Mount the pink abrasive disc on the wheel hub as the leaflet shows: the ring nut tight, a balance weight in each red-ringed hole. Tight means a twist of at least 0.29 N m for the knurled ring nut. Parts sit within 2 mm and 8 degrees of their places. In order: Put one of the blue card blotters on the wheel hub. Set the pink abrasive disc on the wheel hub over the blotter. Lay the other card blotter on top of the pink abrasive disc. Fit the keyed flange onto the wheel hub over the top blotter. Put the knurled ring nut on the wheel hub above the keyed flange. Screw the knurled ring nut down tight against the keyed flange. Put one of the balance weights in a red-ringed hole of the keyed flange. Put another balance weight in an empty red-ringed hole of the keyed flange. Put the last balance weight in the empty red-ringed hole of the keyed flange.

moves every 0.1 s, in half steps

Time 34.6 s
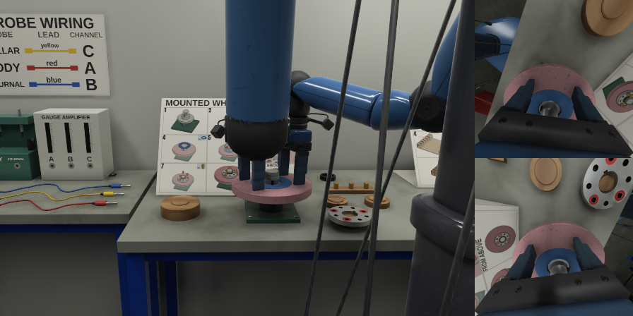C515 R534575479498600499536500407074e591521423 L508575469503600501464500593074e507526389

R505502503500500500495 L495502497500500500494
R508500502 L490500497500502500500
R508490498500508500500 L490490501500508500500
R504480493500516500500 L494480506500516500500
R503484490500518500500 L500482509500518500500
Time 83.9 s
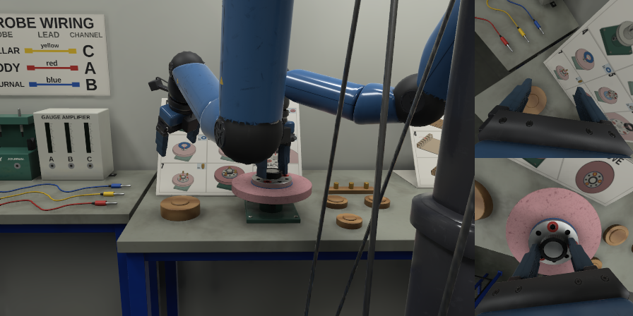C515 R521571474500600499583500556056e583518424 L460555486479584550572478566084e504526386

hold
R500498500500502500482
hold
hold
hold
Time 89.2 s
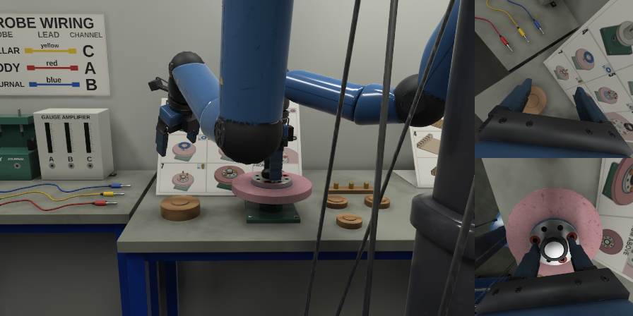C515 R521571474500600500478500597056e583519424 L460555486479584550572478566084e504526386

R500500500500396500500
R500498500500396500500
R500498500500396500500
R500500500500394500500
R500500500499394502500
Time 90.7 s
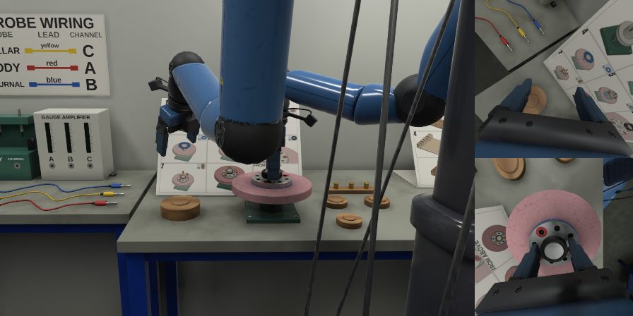C515 R521571474500600500507500400056e583518424 L460555486479584550572478566084e504526386

R501500498500396500500
R500498500500394500500
R500498500500394500500
R500500500500396500500
R500500500499396502500
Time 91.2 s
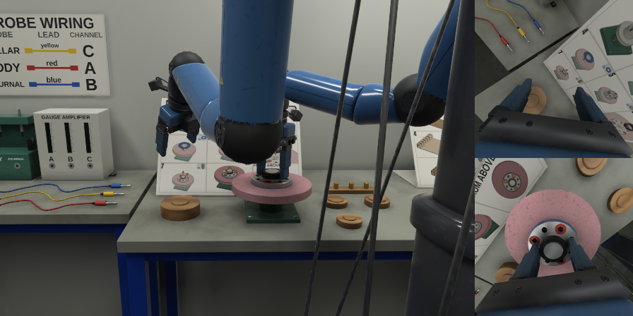C515 R521571474500600500587500451056e583518424 L460555486479584550572478566084e504526386

R500500500501394503500
R500498500502394501500
R501500498500396500500
R500500500500406500500
R500500500500422500500
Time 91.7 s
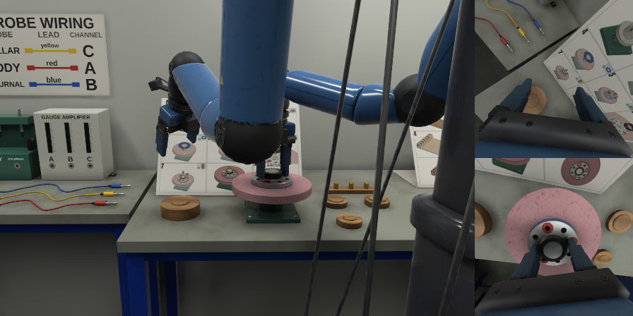C515 R521571474500600500594500535056e583518424 L460555486479584550572478566084e504526386

R500498500500446500500
hold
hold
R501500498500500500500
R501500498500500500482
hold
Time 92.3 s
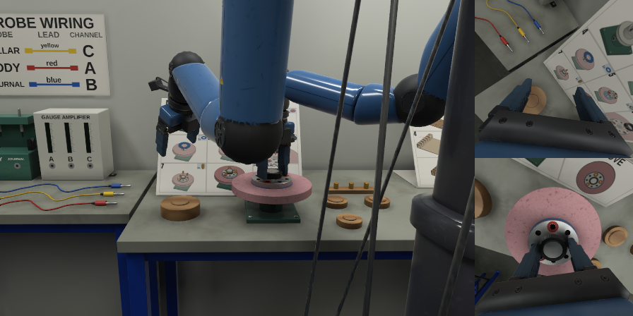C515 R521571474500600500582500557053e583518424 L460555486479584550572478566084e504526386

hold
hold
hold
hold
R502500501500516500500
R502500501500546500500
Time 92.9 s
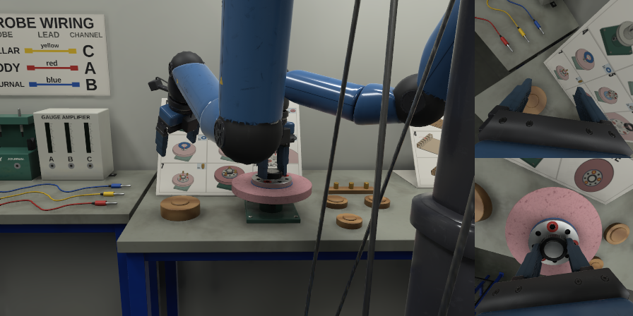C515 R521571474500600500587500549049e583518424 L460555486479584550572478566084e504526386

R502500501500574500500
R502500501500594500500
R502500501500604500500
R503500502500606500500
R503500502500606500500
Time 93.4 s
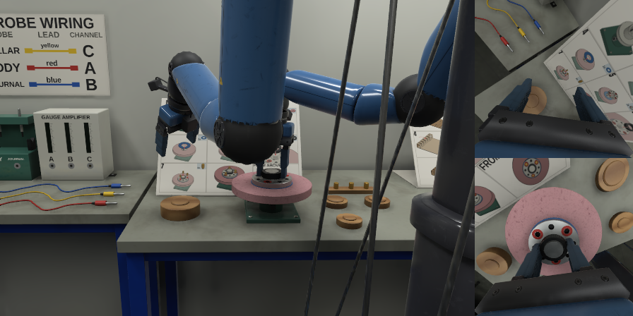C515 R521571474500600500593500462049e583519424 L460555486479584550572478566084e504526386

R503500502500608500500
R503500502498608499500
R504500500498608499500
R504500500499606497500
R506500501499606497500
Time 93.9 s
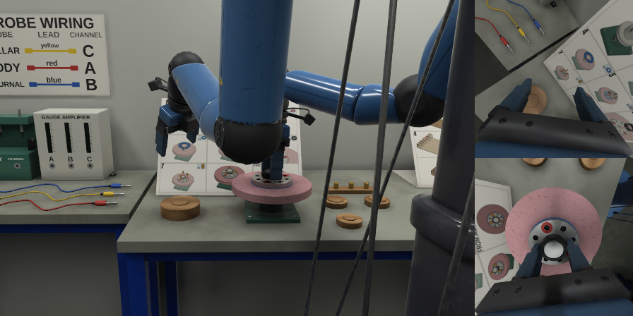C515 R521571474499600501518501402049e583519424 L460555486479584550572478566084e504526386

R507500499499608497500
R505500498498608499500
R505500498498606499500
R505500498497606498500
R505500498497606498500
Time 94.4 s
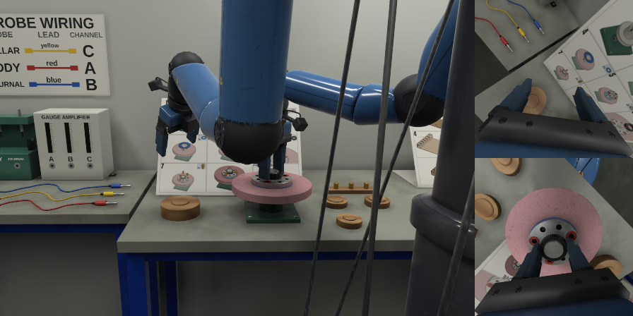C515 R521571474500600501434501424049e583518424 L460555486479584550572478566084e504526386

R506500497498608499500
R505500496498608499500
R505500496497606501500
R505500496497606501500
R504500498497606501500
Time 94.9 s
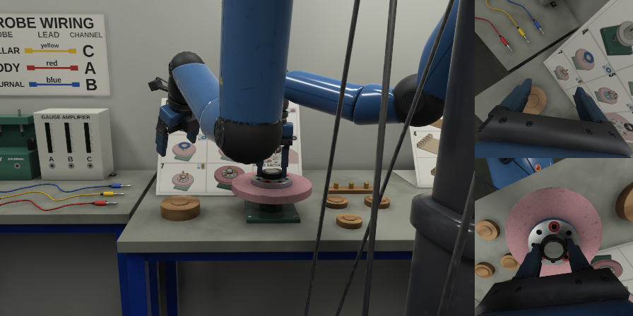C515 R521571474500600500403500524049e583518424 L460555486479584550572478566084e504526386

R502500497498606499500
R502500497500606500500
R502500497500606500500
R502500497500606500500
R501500498498606499500
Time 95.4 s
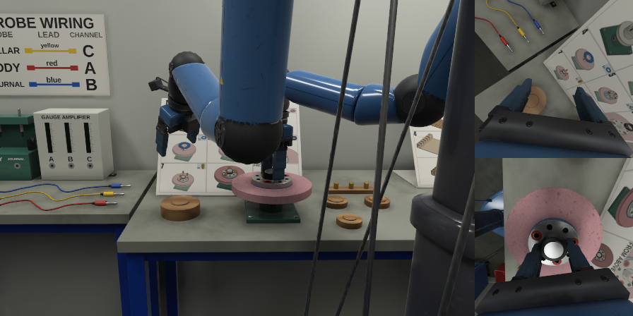C515 R521571474500600500458500591049e583519424 L460555486479584550572478566084e504526386

R501500498498606499500
R501500498498596499500
R501500498498578499500
R500500500498552499500
R500500500498524499500
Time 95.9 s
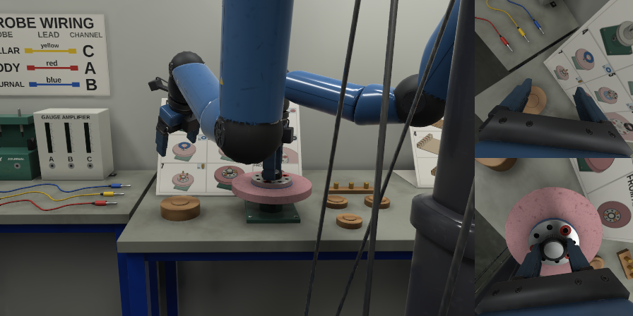C515 R521571474500600500537500593049e583519424 L460555486479584550572478566084e504526386

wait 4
R500500500500500500510
R500500500500500500507
hold
hold
hold
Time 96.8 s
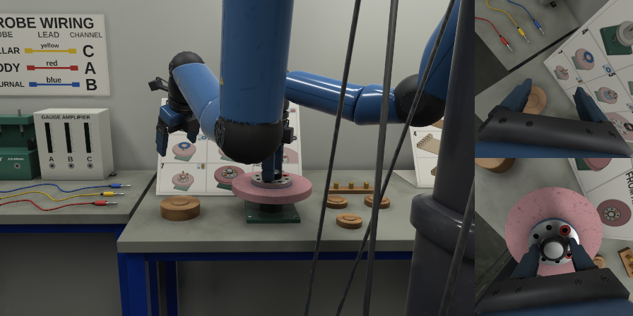C515 R521571474500600500538500593056e583519424 L460555486479584550572478566084e504526386

hold
R500498500500484500500
R500498500499456502500
R500500500499430502500
R501500498500412500500
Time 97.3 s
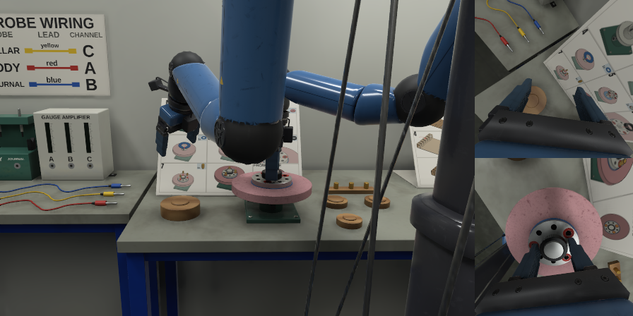C515 R521571474500600500508500600056e583519424 L460555486479584550572478566084e504526386

R501500498500404500500
R500500500500402500500
R500500500500402500500
R500498500500400500500
R500498500500400500500
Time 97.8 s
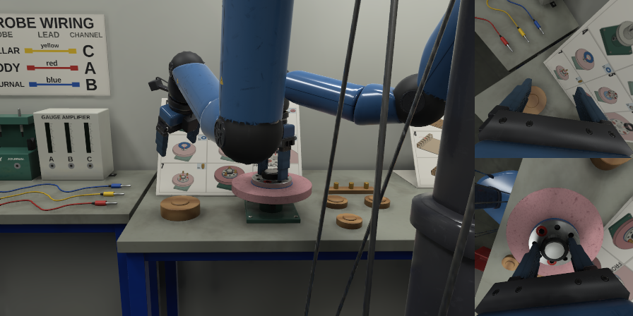C515 R521571474500600500425500566056e583518424 L460555486479584550572478566084e504526386

R500500500499400502500
R500500500499400502500
R500500500502402501500
R500500500502402501500
R501500498500400500500
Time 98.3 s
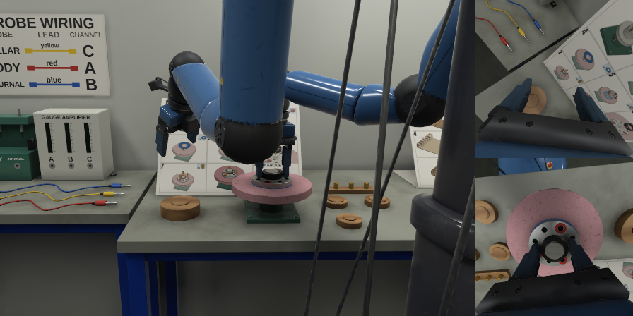C515 R521571474500600500402500478056e583519424 L460555486479584550572478566084e504526386

R501498498500400500500
R500498500500402500500
R500500500500410500500
R500500500500426500500
R500500500500450500500
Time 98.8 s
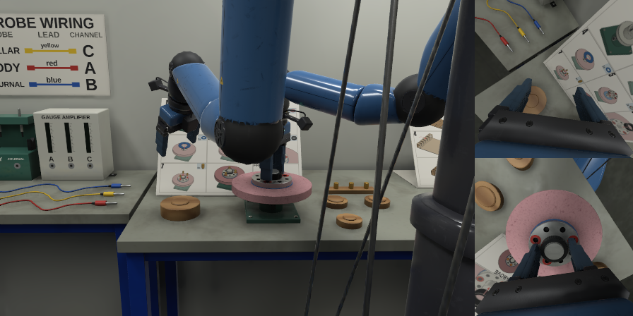C515 R521571474500600500448500415056e583519424 L460555486479584550572478566084e504526386

R500500500500478500500
hold
hold
R500498500500500500482
hold
hold
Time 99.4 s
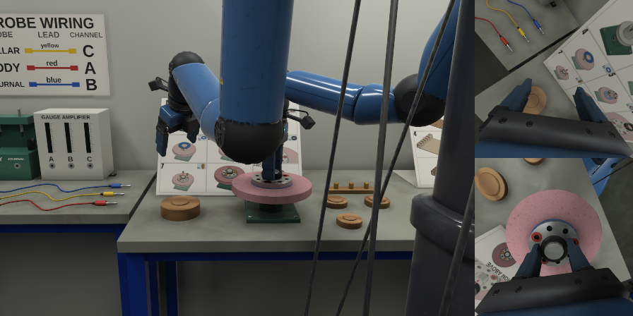C515 R521571474500600500462500407050e583518424 L460555486479584550572478566084e504526386

hold
hold
hold
R500500500500516500500
R500500500500544500500
R500500500500568500500
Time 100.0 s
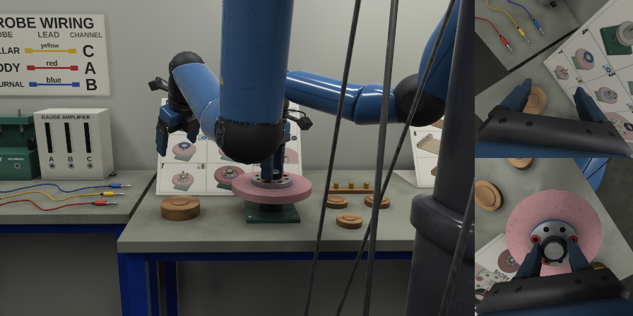C515 R521571474500600500443500418049e583518424 L460555486479584550572478566084e504526386

R502500501500586500500
R502500501500594500500
R502500501500596500500
R502500501501596498500
R502500501499598497500
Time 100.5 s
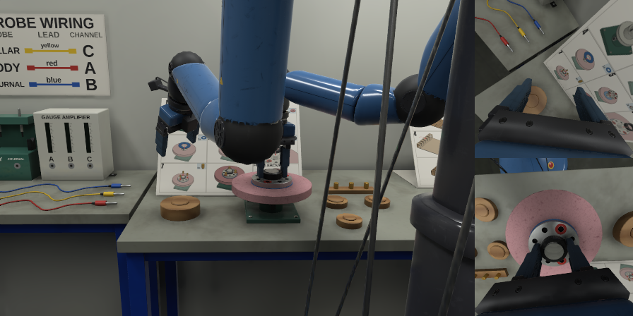C515 R521571474499600500400499493049e583519424 L460555486479584550572478566084e504526386

R502500501498598499500
R503500502499596497500
R503500502499596497500
R504500500499598497500
R504500500499598497500
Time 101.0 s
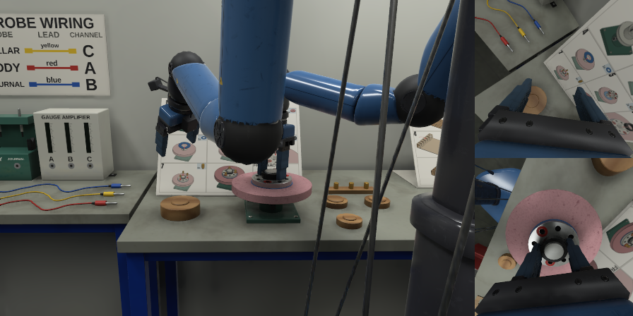C515 R521571474499600500434499575049e584519424 L460555486479584550572478566084e504526386

R504500500499598497500
R504500500499588497500
R504500500498572499500
R504500500498550499500
R505500498498524499500
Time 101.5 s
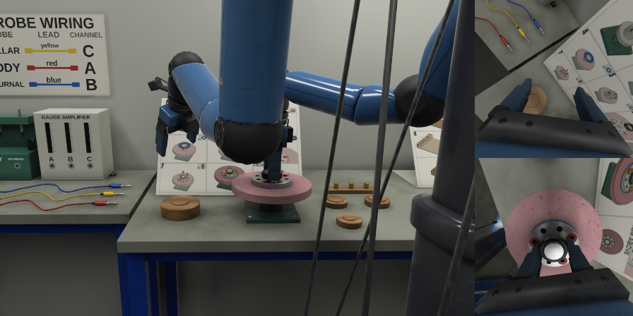C515 R521571474499600501491499600049e584519424 L460555486479584550572478566084e504526386

hold
hold
hold
R504500500498504499511
hold
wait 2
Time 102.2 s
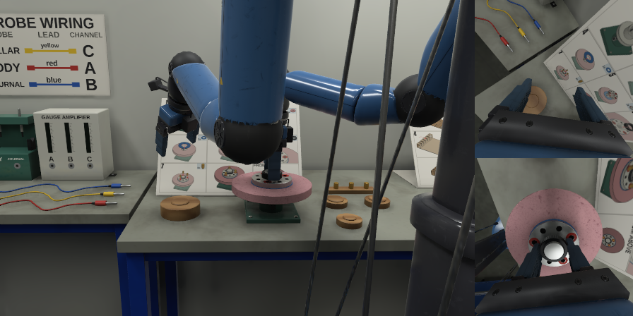C515 R521571474499600501492499600049e583519424 L460555486479584550572478566084e504526386

hold
hold
R499488497
R499468497
R512454507
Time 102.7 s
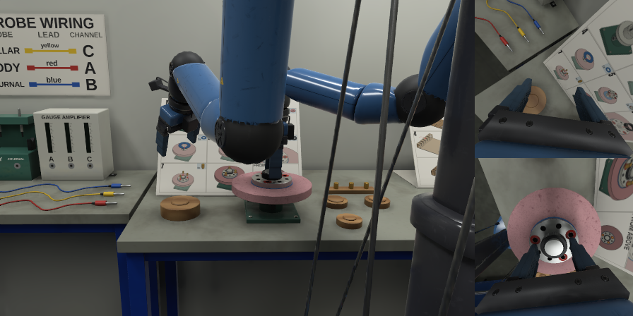C515 R521568474500600500494500600060e583519424 L460555486479584550572478566084e504526386

R536448522
R547456531503506502497
R542474531508518507500
R539488529511526509500
R537492528513530510500
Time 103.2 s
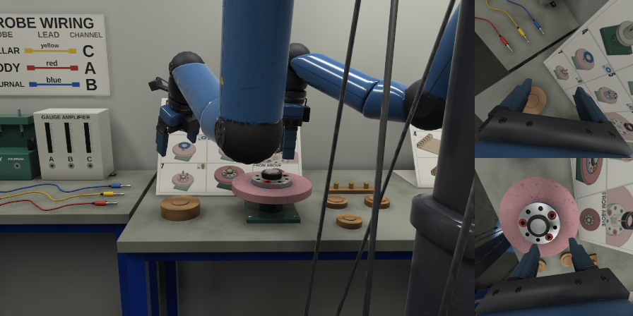C515 R532559481495600505505495600057e589520424 L460555486479584550572478566084e504526386

R537492528514530512495
R541494530513530514500
R543496534512530516497
R546496536512530516500
R550498538512530516497
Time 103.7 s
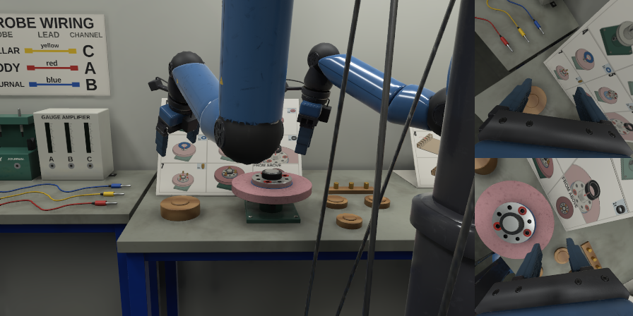C515 R542557489486597518532487594049e599524418 L460555486479584550572478566084e504526386

R553500540511530518500
R553500537510528519497
R551502536508528518500
R547504534508528518500
R543508534509528521500
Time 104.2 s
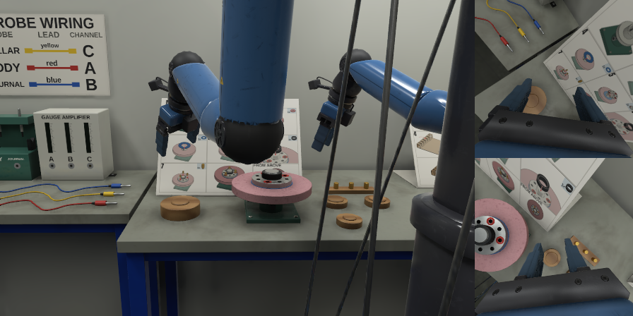C515 R557558500475591533561488579043e606526413 L460555486479584550572478566084e504526386

R541510530508528523495
R537512528506528522500
R537518528505524519500
R540530527505520516500
R540548527504514514500
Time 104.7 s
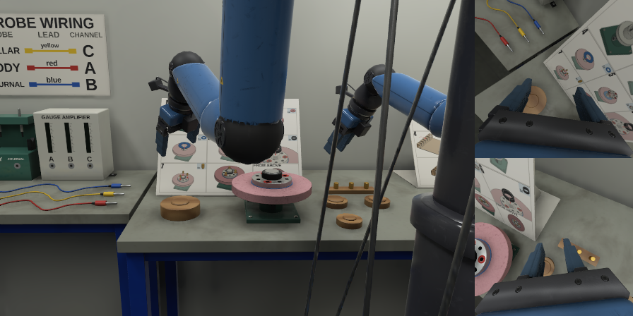C515 R568563508467584544579498561038e610526407 L460555486479584550572478566084e504526386

R538570526
R529578519502502501497
R516568509501500498497
R506546501501500498497
R500518500
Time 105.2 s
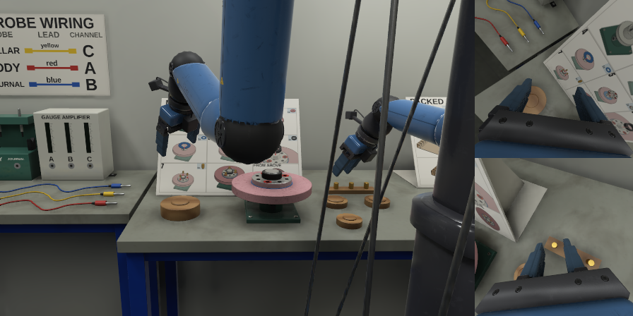C515 R574580513466582546581500559038e611526408 L460555486479584550572478566084e504526386

R498504499500500500500
R501500498500500500497
hold
R500498500
hold
hold
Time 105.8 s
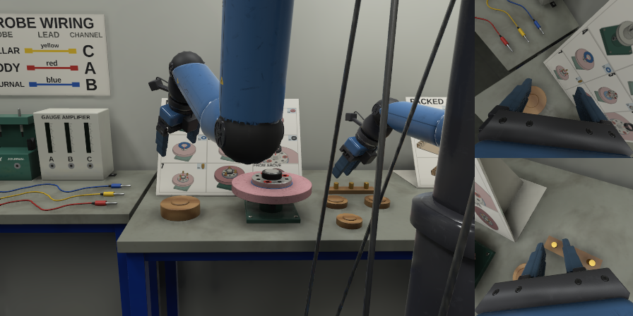C515 R574581513466582546581500559035e611526408 L460555486479584550572478566084e504526386

hold
R493514508500500500496
R488528514500500500495
R490536510
R496540502
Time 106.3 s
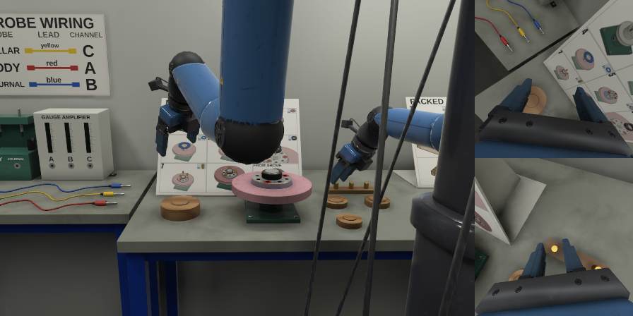C515 R572586515467582546581500559035e610526411 L460555486479584550572478566084e504526386

R500530500
R501514498
R501504498
hold
hold
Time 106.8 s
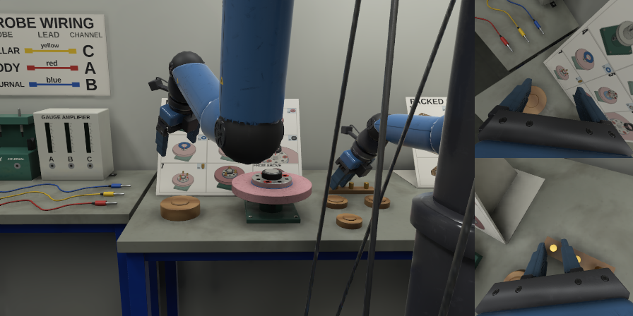C515 R572590514466582546581500559030e610526411 L460555486479584550572478566084e504526386

R500500500498500499477
hold
hold
hold
hold
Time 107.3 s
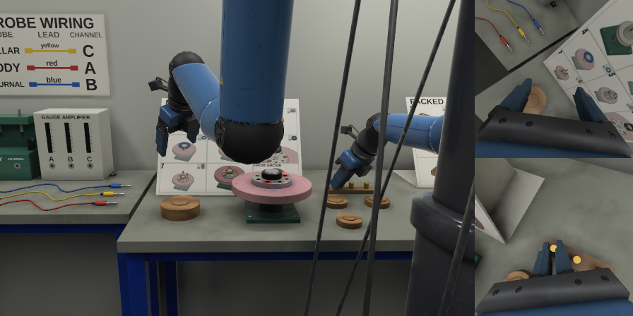C515 R572590515467583545581500559013e610526412 L460555486479584550572478566084e504526386

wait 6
R501500498
hold
hold
hold
R500486500500498500500
R498470499500494500500
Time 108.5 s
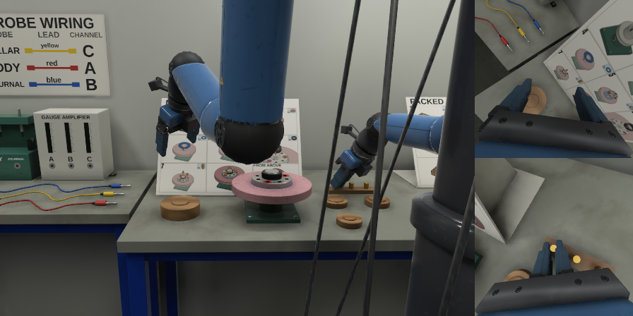C515 R572590514467583545581500559013e610526411 L460555486479584550572478566084e504526386

R494454494498486499500
R488444489496476495500
R475442479496470495500
R460444468496466495500
R451454461496464495500
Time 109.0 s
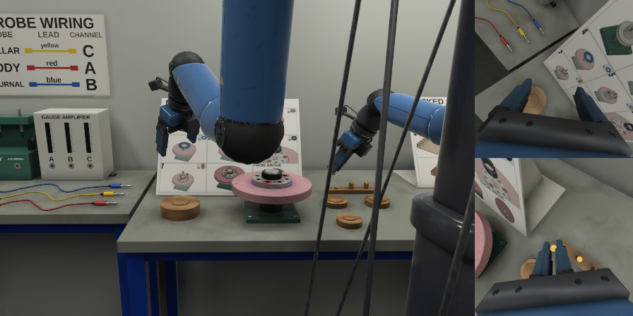C515 R568577511461585537568499574013e610526412 L460555486479584550572478566084e504526386

R448466459497464498500
R452476459497464498500
R458482465498464499500
R458488465497464501500
R456488464499464502500
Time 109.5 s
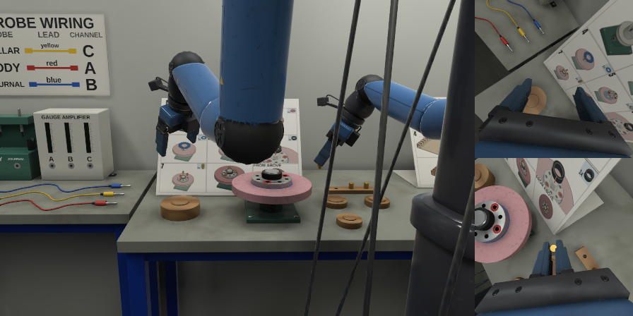C515 R554569499453587518536500593013e608526413 L460555486479584550572478566084e504526386

R454488460499464502500
R450490458498466503500
R449492457500466504500
R446492453499464506500
R443492451499464506500
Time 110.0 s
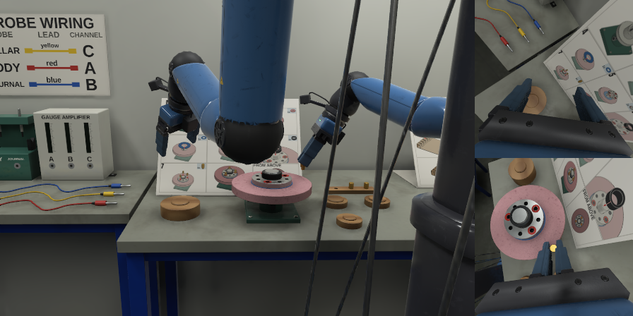C515 R540567487447585501503501600013e605525415 L460555486479584550572478566084e504526386

R444494452501466507500
R452496459501472507500
R463498468499480506500
R480498482500490504500
hold
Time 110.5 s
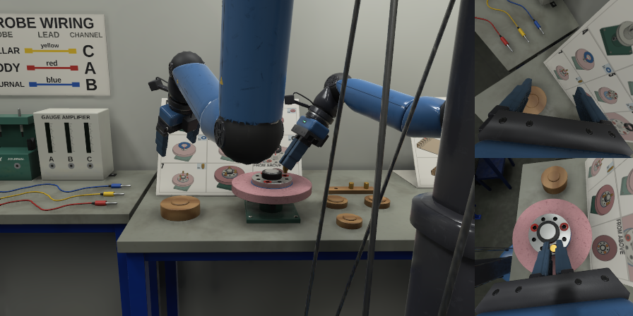C515 R529566478444582489480500598013e603525416 L460555486479584550572478566084e504526386

R501498498500500500500
R502500501
hold
R499506502
R499510502
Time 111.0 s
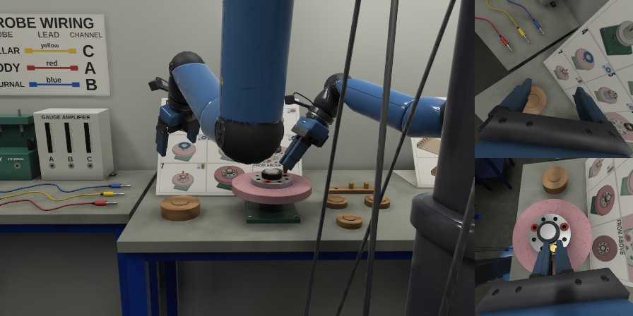C515 R529566478444582489480500598013e603525416 L460555486479584550572478566084e504526386

R500512500
R500510500
R501510498
R500510500
hold
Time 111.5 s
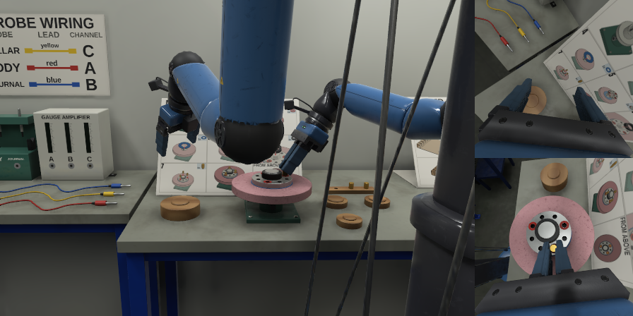C515 R529570478444582489480500598013e603525416 L460555486479584550572478566084e504526386

hold
hold
R500500500500500500510
R500500500500500500508
hold
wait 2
